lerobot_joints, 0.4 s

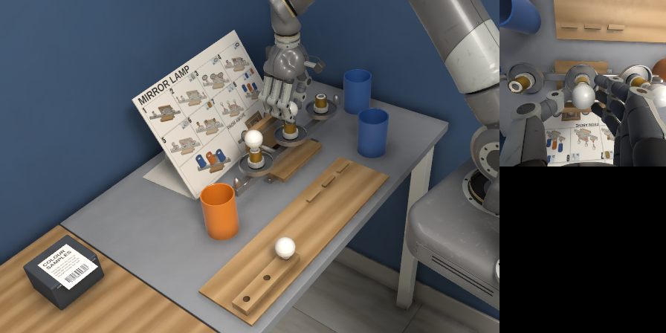R joints -2 35 -8 93 -9 63 -124, 645 -30 173, -1 4 -100, -13 99 4, 43, tips 0 -34 176, 30 28 178, 0 32 178, -30 29 178. Torso joints 814. Base. Camera -240 796 948, 62 -48 -62, -66 -74 -9
{"j1.pos": -1.7, "j2.pos": 34.6, "j3.pos": -7.6, "j4.pos": 92.9, "j5.pos": -9.1, "j6.pos": 62.7, "j7.pos": -123.7, "grip.pos": 28, "thumb_x.pos": 0.0, "thumb_y.pos": -33.8, "thumb_z.pos": 175.8, "index_x.pos": 30.3, "index_y.pos": 28.4, "index_z.pos": 177.9, "middle_x.pos": 0.0, "middle_y.pos": 32.5, "middle_z.pos": 178.2, "ring_x.pos": -30.3, "ring_y.pos": 28.7, "ring_z.pos": 178.0, "t1.pos": 813.8, "forward.pos": 0.0, "left.pos": 0.0, "turn_left.pos": 0.0}

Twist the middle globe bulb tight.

{"j1.pos": -9.4, "j2.pos": 34.8, "j3.pos": -17.8, "j4.pos": 94.4, "j5.pos": -1.3, "j6.pos": 61.1, "j7.pos": -85.5, "grip.pos": 16, "thumb_x.pos": 0.0, "thumb_y.pos": -24.2, "thumb_z.pos": 173.4, "index_x.pos": 30.3, "index_y.pos": 24.0, "index_z.pos": 176.9, "middle_x.pos": 0.0, "middle_y.pos": 26.7, "middle_z.pos": 177.2, "ring_x.pos": -30.3, "ring_y.pos": 24.5, "ring_z.pos": 177.0, "t1.pos": 813.9, "forward.pos": -0.1, "left.pos": 0.0, "turn_left.pos": 0.0}
